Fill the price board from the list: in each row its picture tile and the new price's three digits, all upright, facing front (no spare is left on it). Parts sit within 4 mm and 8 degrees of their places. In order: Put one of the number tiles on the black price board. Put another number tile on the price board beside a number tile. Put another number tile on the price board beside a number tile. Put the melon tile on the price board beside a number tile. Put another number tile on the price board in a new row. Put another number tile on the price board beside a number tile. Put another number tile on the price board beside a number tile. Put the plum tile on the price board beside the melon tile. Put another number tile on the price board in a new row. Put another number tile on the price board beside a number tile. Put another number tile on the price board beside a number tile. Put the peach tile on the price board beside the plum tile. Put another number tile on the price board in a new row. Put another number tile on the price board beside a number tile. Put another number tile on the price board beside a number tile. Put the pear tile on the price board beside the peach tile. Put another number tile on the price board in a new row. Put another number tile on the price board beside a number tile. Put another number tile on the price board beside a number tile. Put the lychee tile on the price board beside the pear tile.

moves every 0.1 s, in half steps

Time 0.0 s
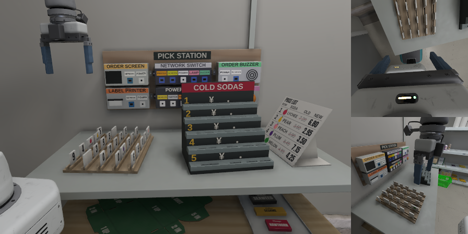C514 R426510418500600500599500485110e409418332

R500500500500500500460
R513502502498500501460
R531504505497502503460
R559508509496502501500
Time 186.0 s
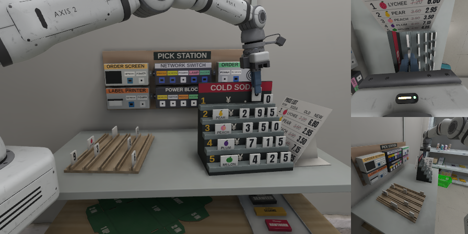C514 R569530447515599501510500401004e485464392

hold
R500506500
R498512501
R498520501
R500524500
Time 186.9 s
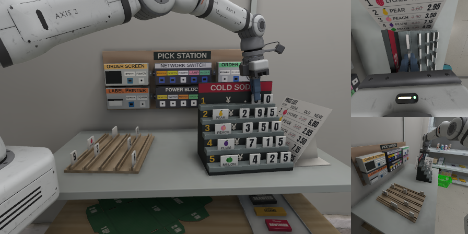C514 R569536447515599501510500401004e485465392

hold
R499500498500500500515
hold
hold
hold
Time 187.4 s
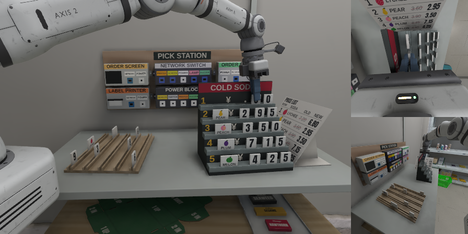C514 R569536447515599502510500401004e485465392

hold
hold
hold
hold
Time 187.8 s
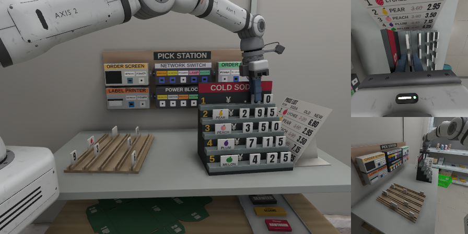C514 R569536447515599501510500401019e485465392

R500496500
R500478500
R499460498500498500500
R486454493500492500500
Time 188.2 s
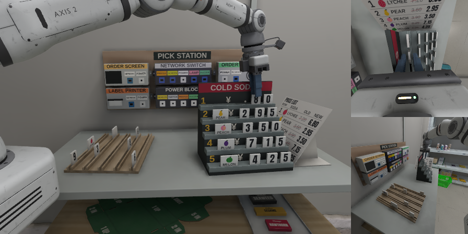C514 R569531447515599502511500401019e485464392

R473464487500484500500
R446482475498474501500
R423498464498468504500
R408512459498464504500
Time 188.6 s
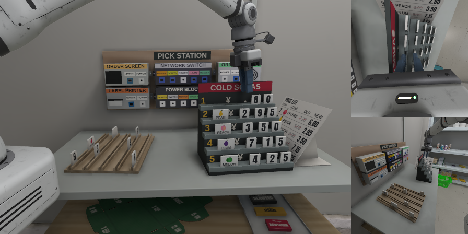C514 R557528441513599504529500404019e478447388

R401522457498464504500
R401530457498464504500
R401532457498464504500
R402536458497464505500
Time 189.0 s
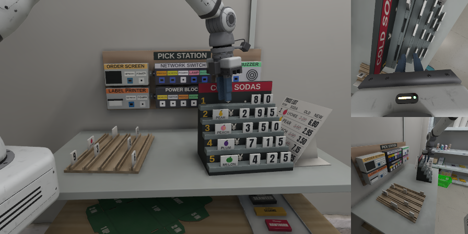C514 R537534433510599506553500415019e467431381

R402538461497464505500
R402540464495464504500
R402540464497464503500
R402540464497464503500
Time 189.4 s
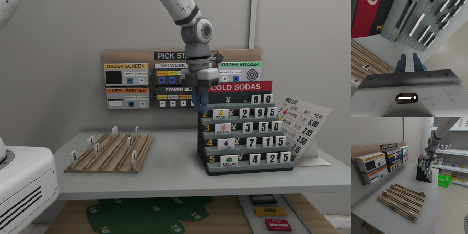C514 R517542426506600506573499431019e459424378

R403542465495466504500
R404544470495466504500
R404546473497464503500
R401546475497464503500
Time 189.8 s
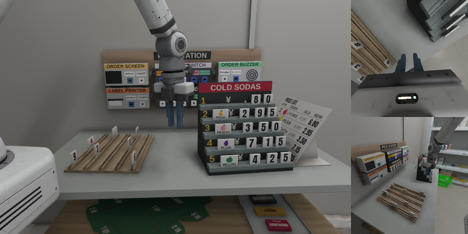C514 R497551420503600504587499452019e453420378

R401548478497464503500
R402548485497464503500
R406550493496464501500
R412546503496464501500
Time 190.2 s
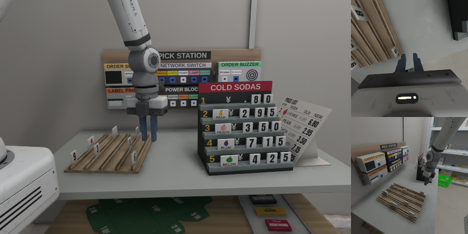C514 R477561417502600502597499475019e448420382

R423542512496464501500
R445532516497470503500
R466522516498478501500
R485510510498488501500
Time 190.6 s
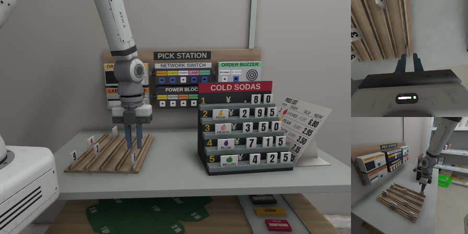C514 R467567420501600500600499494019e445423389

hold
R498500501
hold
hold
R499518498
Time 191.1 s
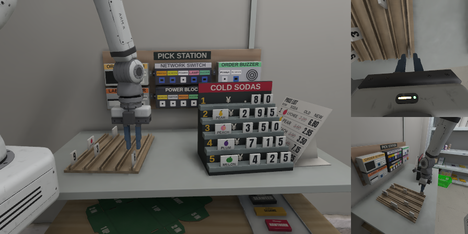C514 R467567421500600500600500495019e445423390

R499536498
R497540500
R498530501
R499518498
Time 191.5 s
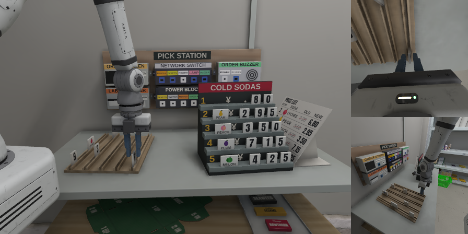C514 R466574421500600500600500495019e448428394

R502510499
hold
R500502500
R500500500500500500481
